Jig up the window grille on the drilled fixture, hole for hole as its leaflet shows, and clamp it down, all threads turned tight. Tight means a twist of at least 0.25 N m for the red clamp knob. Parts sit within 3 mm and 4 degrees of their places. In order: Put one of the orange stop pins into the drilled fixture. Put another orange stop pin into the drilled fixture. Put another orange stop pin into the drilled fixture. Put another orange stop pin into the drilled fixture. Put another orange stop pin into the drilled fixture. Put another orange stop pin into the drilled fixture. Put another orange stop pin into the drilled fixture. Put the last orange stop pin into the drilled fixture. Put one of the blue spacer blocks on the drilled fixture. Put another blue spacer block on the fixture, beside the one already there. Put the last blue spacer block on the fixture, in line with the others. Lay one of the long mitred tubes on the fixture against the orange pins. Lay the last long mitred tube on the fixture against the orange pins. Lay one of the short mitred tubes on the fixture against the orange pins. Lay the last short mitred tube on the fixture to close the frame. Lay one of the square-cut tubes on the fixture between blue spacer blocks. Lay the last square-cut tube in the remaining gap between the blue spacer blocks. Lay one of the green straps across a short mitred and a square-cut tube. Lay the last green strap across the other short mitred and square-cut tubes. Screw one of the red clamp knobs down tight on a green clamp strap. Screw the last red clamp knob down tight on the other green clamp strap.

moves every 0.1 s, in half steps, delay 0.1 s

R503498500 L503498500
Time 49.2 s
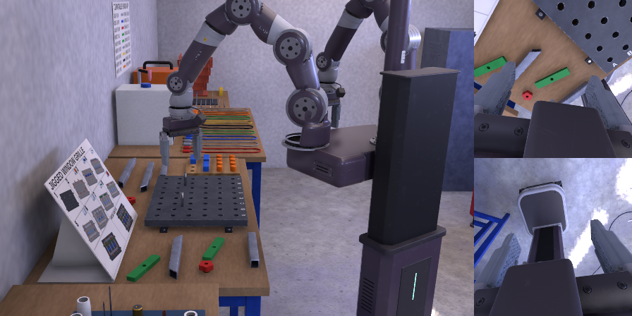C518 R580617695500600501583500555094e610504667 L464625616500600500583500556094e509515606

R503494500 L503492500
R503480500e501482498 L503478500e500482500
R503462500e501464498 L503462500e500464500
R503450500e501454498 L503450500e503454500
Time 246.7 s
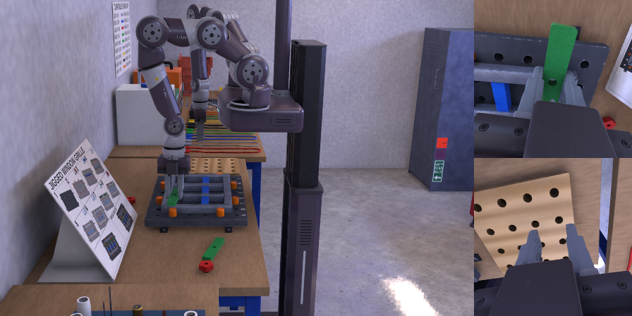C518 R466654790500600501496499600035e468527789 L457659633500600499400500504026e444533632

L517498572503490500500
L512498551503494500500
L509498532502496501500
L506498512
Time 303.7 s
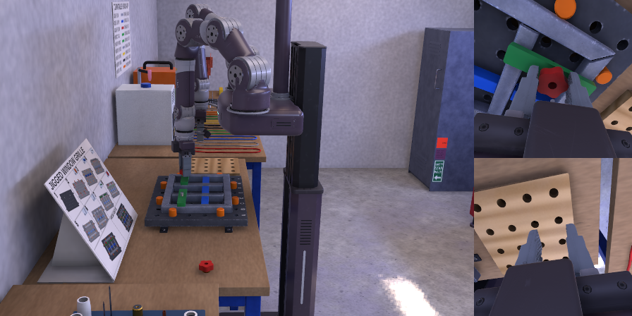C518 R466654790500600501496499600035e467527790 L458663701499600500483500599038e467537693

L502500497498608499500
L502500497498608499500
L502500497497608500500
L502500497499608502500
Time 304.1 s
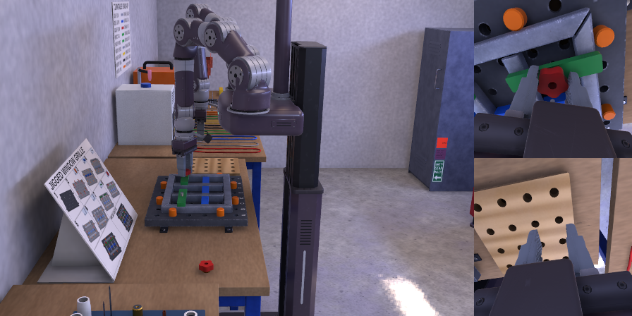C518 R466654790500600501496499600035e467527790 L458663701500600500559500580038e465537694

L502500497499604502500
L502500497497604500500
L502500497497606500500
L502500497499604502500
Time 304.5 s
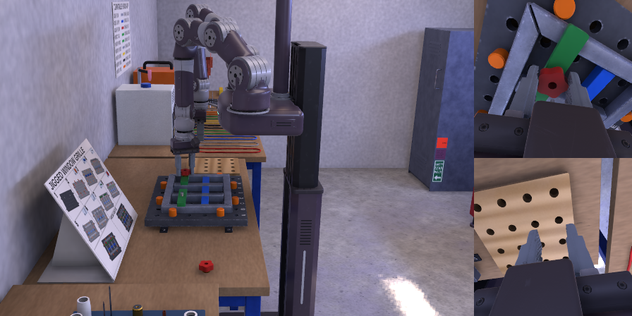C518 R466654790500600501496499600035e467527790 L458663701500600500597500525038e465537694

L502500497499600502500
L502500497499580502500
L502500497499560502500
L502500497499550502500
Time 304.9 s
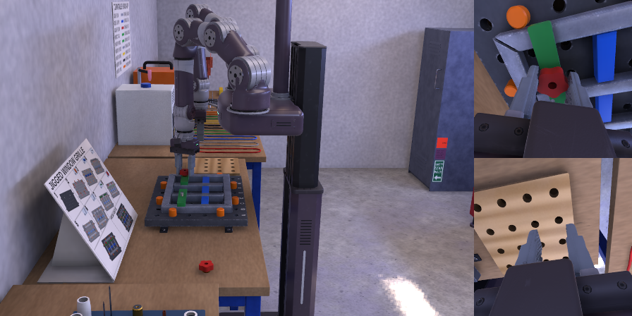C518 R466654790500600501496499600035e467527790 L458663701500600500589500455038e465537694

L502500497499546502500
L502500497499536502500
L502500497500524500500
L502500497500518500500
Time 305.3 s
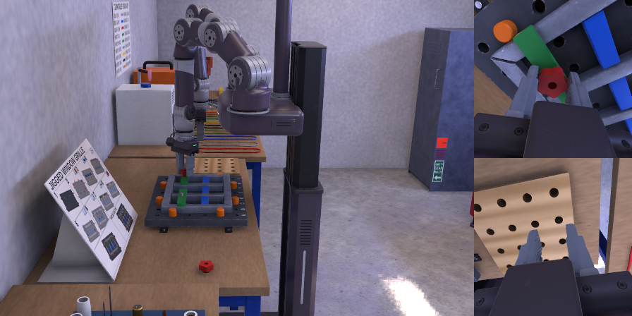C518 R466654790500600501496499600035e467527790 L458663701499600500576500435038e465537694

L502500497500518500500
L502500497500520500500
L502498497500498500500
hold
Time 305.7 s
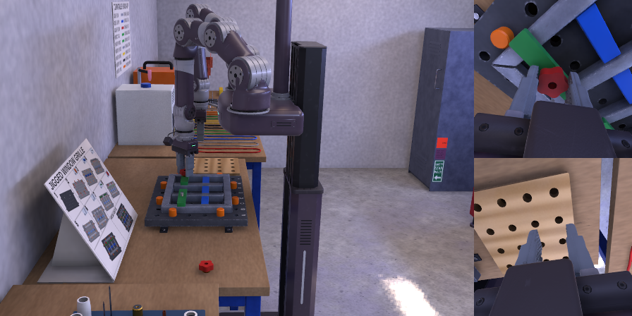C518 R466654790500600501496499600035e467527790 L458663701499600500568500427038e465537694

hold
hold
hold
L502498497500506500500
L502498497500516500500
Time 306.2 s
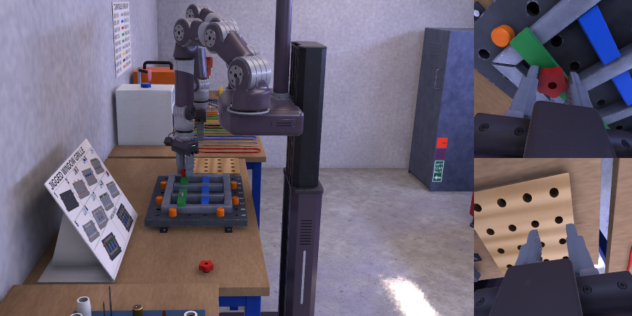C518 R466654790500600501496499600035e467527790 L458663701500600500571500429038e465537694

hold
L502498497500508500500
hold
hold
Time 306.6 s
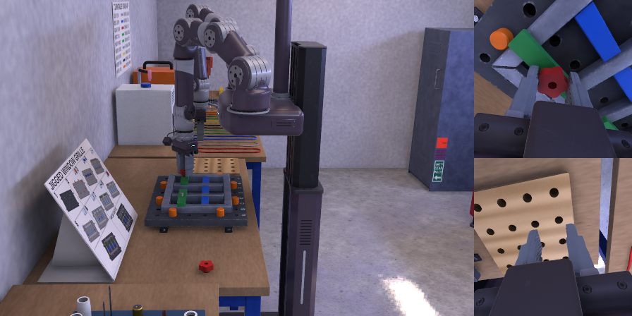C518 R466654790500600501496499600035e467527790 L458663701500600500566500425038e465537694

L502500497500502500512
hold
hold
L503498500
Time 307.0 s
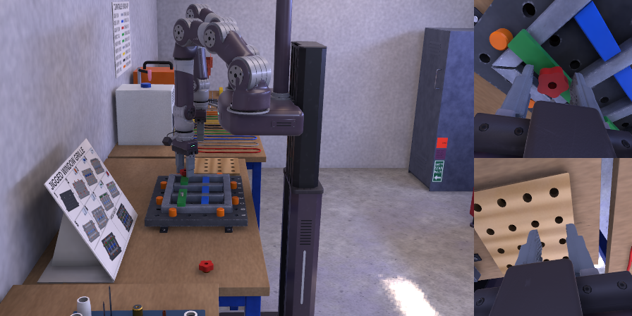C518 R466654790500600501496499600035e467527790 L458664701500600500566500425050e465537695

L503488500
L502474497
L505460479500492500500
L510450450500474500500
